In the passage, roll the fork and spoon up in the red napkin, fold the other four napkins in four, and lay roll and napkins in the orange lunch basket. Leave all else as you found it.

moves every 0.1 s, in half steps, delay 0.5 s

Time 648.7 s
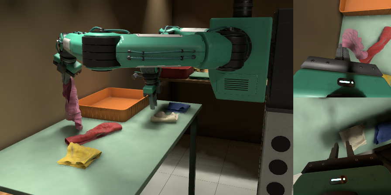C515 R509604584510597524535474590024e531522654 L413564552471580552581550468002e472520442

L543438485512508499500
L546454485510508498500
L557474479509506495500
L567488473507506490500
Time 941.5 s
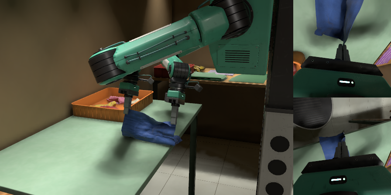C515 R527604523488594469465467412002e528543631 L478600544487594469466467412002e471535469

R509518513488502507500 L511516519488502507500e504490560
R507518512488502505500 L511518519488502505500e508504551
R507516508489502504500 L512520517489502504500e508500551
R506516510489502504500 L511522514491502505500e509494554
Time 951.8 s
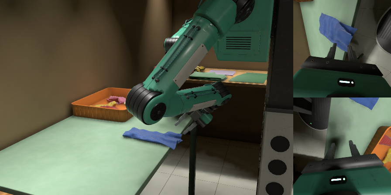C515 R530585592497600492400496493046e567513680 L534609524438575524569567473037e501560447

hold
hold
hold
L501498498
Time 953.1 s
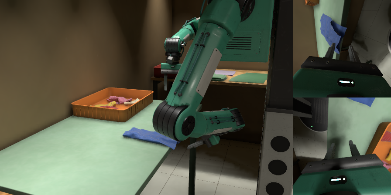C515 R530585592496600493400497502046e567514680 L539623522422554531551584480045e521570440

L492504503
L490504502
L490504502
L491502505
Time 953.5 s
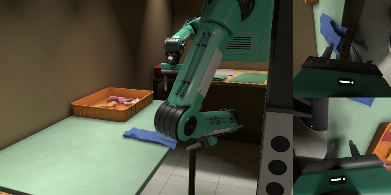C515 R530585592496600493400497502046e567514680 L537624523422555530551584481056e521570439

L491500505
L492500503
L490502502
L489500504
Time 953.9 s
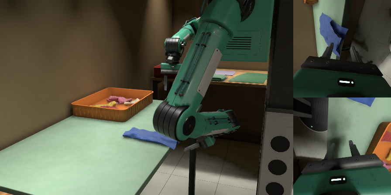C515 R530585592496600493400497502046e567514680 L534625523422555530551584481056e520569439

L491500505
L492500503
L490500502
L490500502
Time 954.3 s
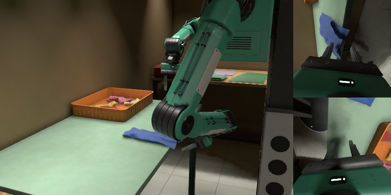C515 R530585592496600493400497502046e567514680 L532626524422555530551584481056e519569439

L491498505
L491498505
L492500503e488496505
L496500500
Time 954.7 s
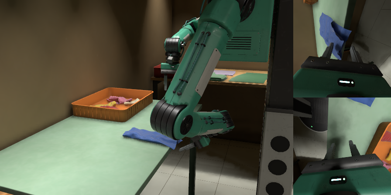C515 R530585592496600493400497502046e567514680 L530626525422555530551584481056e519569439

hold
hold
L503492499500500500496
L503486499
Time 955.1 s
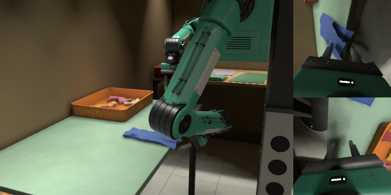C515 R530585592496600493400497502046e567514680 L528626526422555530551584481056e517568440

L503486499499502502496
L503490499
L505494498500500500496
L507496499
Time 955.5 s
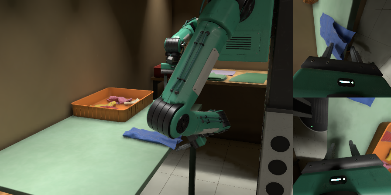C515 R530585592496600493400497502046e567514680 L527626526422555530551584481056e516568440

L507496499500500500496
L505496498
L504498497500500500496
hold
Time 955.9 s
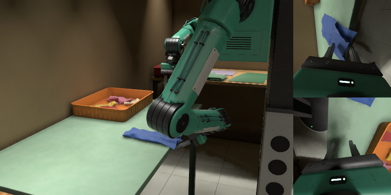C515 R530585592496600493400497502046e567514680 L527624526422554531550584480048e516567440

L503500499500500500496
hold
L502498501500500500496
L500498500
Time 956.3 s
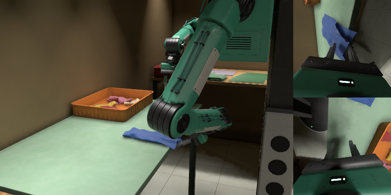C515 R530585592496600493400497502046e567514680 L528623526422555531551584480040e517567440

L501498498500500500496
hold
hold
L503500499502500501496
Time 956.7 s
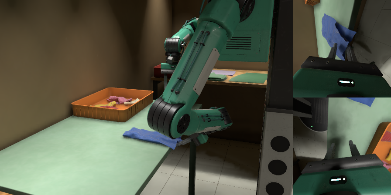C515 R530585592496600493400497502046e567514680 L528623526422555530551584480032e517568440

L503502499
L504502497500500500496
hold
L504500497500498500496
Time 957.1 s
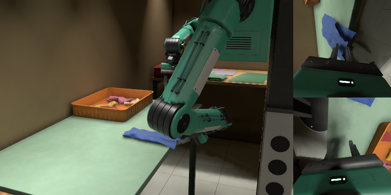C515 R530585592496600493400497502046e567514680 L528623526422555530551584480024e517567439

L503502499
L503502499502500501497
hold
L501500498500500500497
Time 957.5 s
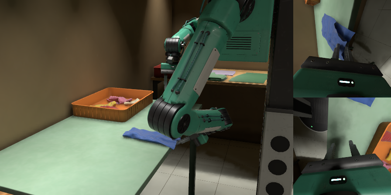C515 R530585592496600493400497502046e567514680 L529624526422555531551584480016e517568439

hold
L500500500499500502497
hold
L497502501500500500500
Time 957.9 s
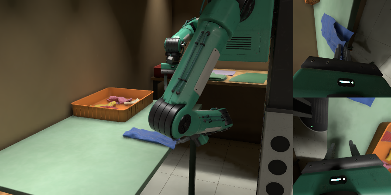C515 R530585592496600493400497502046e567514680 L529624526422554530551584481009e517568439

hold
hold
L498502499500500500505
hold
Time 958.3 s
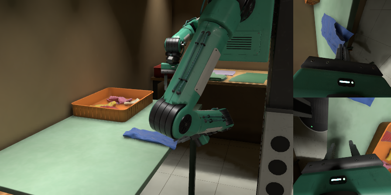C515 R530585592496600493400496502046e567514680 L529624525422554530550584481002e518568439

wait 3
L501502498
hold
hold
L500494500497500492500
L500486500495502487500
L498480499495502487500
L497478501495500487500
L495478502494500486500e480486499
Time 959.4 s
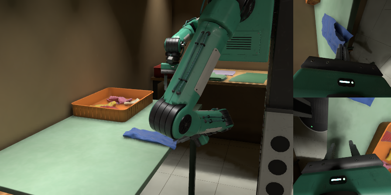C515 R530585592496600493400497502046e567514680 L529624526421554530550584481002e518568440

L495478502495500487500
L495480502496500489500
L495484502495500491500
L497492501
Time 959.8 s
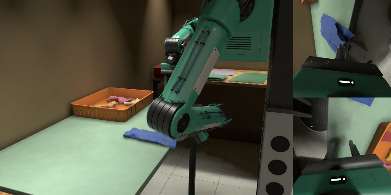C515 R530585592496600493400497502046e567514680 L529622526426560530556580478002e516566438

hold
hold
L503498499
L500496500501500498500
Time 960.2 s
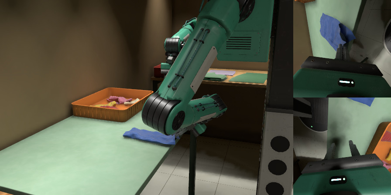C515 R530585592496600493400497502046e567514680 L527617526432568527563573475002e513564437

L494488504498500490500
L485478508493500483500
L479470510489502477500
L477466511489502472500
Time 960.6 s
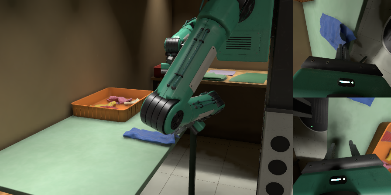C515 R530585592496600493400497502046e567514680 L527616526433570526565572474002e512563437

L476466513490502471500e457468506
L476470513490504471500e455466509
L476476513489504472500
L476482513488502474500
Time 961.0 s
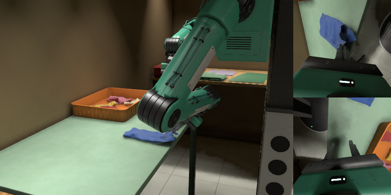C515 R530585592496600493400497502046e567514680 L525614527438575525569567473002e510562437

L477484511488502474500
L477486511488502474500
L477488511488502474500
L476488513488502474500
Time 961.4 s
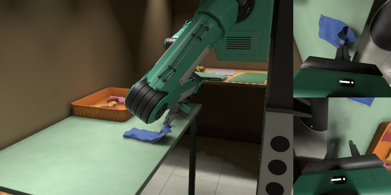C515 R530585592496600493400497502046e567514680 L519607531458589518582546465002e501555438

L474490512488502474500
L474492512491502473500
L474494512491502473500
L474498512488502474500
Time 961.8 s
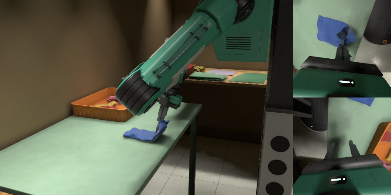C515 R530585592496600493400497502046e567514680 L514603533476597511588526461002e495550441

L471502513488502474500
L470506516488500474500
L470510516488500474500
L468512515488502474500
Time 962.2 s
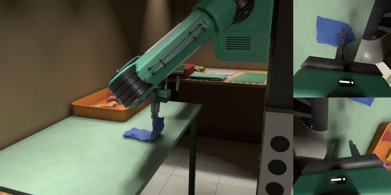C515 R530585592496600493400497502046e567514680 L508602536493600503590508458002e490546444

L469512514487502476500
L471514514489502477500
L473520514489502477500
L473524514488500479500
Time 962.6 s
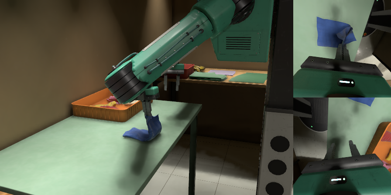C515 R530585592496600493400497502046e567514680 L501603540516599493589483458002e487545450

L473530514490500479500
L473536514490500479500
L478534509491500482500
L483526507493500488500
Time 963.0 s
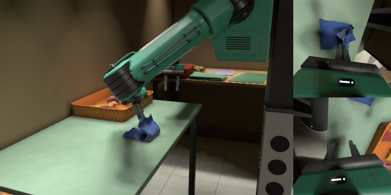C515 R530585592496600493400497502046e567514680 L494606543534593484583463459002e484545459

L492514503496500494500
hold
hold
hold
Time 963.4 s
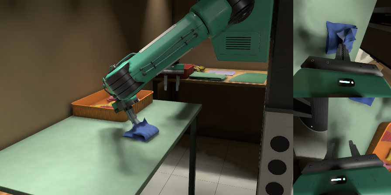C515 R530585592496600493400497502046e567514680 L488614546548584477576446463002e484547470

hold
L497502501497500496500
L495506502497500492500
L492508503495500491500
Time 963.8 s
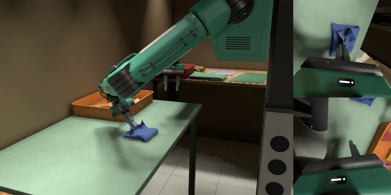C515 R530585592496600493400497502046e567514680 L486616547552582475573442464002e485548475

L492510503494500490500
L494510504495500488500
L496510503495502488500
L496510500495500491500
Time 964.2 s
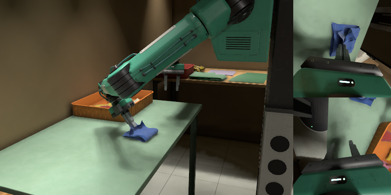C515 R530585592496600493400497502046e567514680 L486617547553580474572441464002e485548476

L498510499496500494500
L500506500498500495500
hold
hold
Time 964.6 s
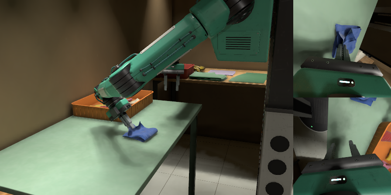C515 R530585592496600493400497502046e567514680 L484619548560575471567433467002e485549482

hold
L498498499
L496498500499500502500
L497496501
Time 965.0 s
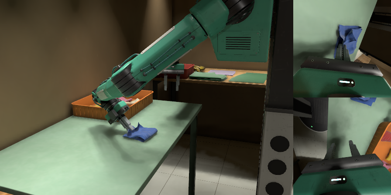C515 R530585592496600493400497502046e567514680 L483622549564571469563429469002e486549487

L501496498500500500510
L504496497500500500509
L506494496500500500514
L506494496e496494500
L506494496
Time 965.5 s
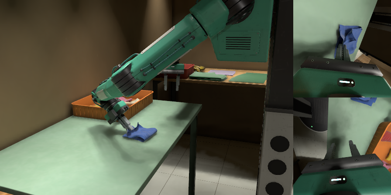C515 R530585592496600493400497502046e567514680 L483621549563571469564430469002e486549488

L504492497
L501492498
L493492501
L487492505
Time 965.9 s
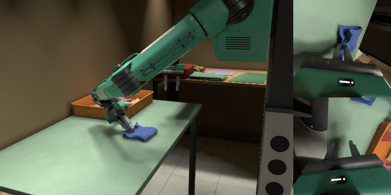C515 R530585592496600493400497502046e567514680 L483621549563571469564430469020e486549488

L483492507
L483492507
L485492508
L488494505
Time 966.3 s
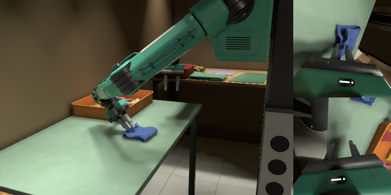C515 R530585592496600493400497502046e567514680 L483620549563571469564430469020e485548487

L493496501
hold
hold
hold
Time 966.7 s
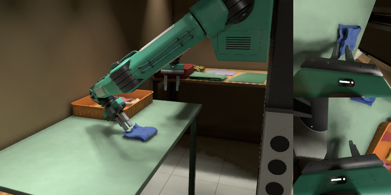C515 R530585592496600493400497502046e567514680 L480618550563571469564429469020e485547490

hold
R498500495501502498500 L497472487506498510509
R495504491501504498500 L492442476514496518519
R494504486501504498500 L488428465517496524500
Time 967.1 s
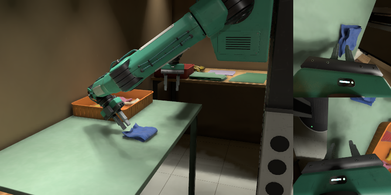C515 R530585592496600493400497502046e567514680 L478618551563571469564429469020e484546492

R495506482501506498500 L489432459519498525505
R492506480501506498500 L490444453515498523500e487468409
R489508477503506499500 L489458445510500521504
R487508471503508499500 L486466437508500520500
R486508466503510499500 L484470429506500519500
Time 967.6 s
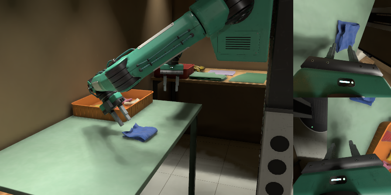C515 R529585591497600493400498504046e566514679 L476610548557578474570438466039e482544483

R483508458504510497500 L483470420507500517500
R481510453504510497500e474560454 L483472416507502517506
R480512450505512498500e498604445 L486476411505502516500
R482514451504512500500e510620434 L485478412505502516500
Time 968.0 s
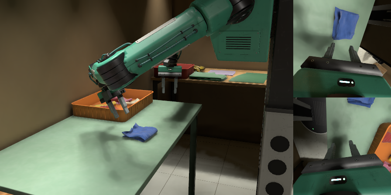C515 R527587587498600494400499508046e561517676 L474599538542589483580455460048e479538462

R479514447503512499500e511610427 L486480415506500514500
R477516446503512499500e509596419 L488482416506500514506
R477518446502514501500e507582419 L489484419506500514500
R478520445502514501500e507572419 L490484426505500516503
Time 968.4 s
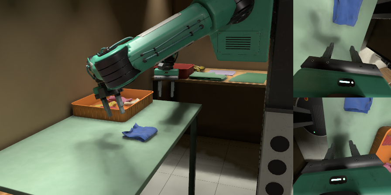C515 R523590578500600497401500516046e554524668 L469593520529595488585469458054e482532442

R474526440502514501500e505566413 L492486431504500515500
R471536437500514500500e504560411 L495488433505500513507
R469546431499514502500e508554408 L497490434505500513500
R469550431501516503500e508544408 L497490438505500513500
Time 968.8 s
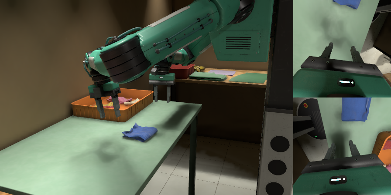C515 R517593566501600499403501525046e556548652 L466589502518598493588480456060e489524423

R472548439501514503500e507532419 L497490447504500511500
R478538454499510502500e504522437 L500492460503500508500
R488520474499506502500e502512465 L501494480
hold
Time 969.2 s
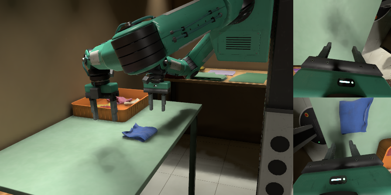C515 R511600553502600500407501536046e557563633 L464587487508600497589492456070e498516408

hold
L502498501
L503498499
hold
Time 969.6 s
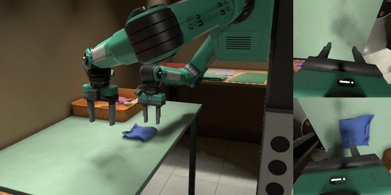C515 R505609541501600500410501544046e558570616 L463585476500600500590500456070e506509398

hold
R502500501
L503498504
L504498504
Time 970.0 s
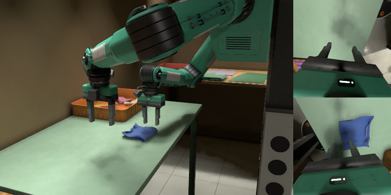C515 R505610541500600500410500544046e558571615 L463585476500600500590499456070e506508398

L504496504
hold
hold
L502498501
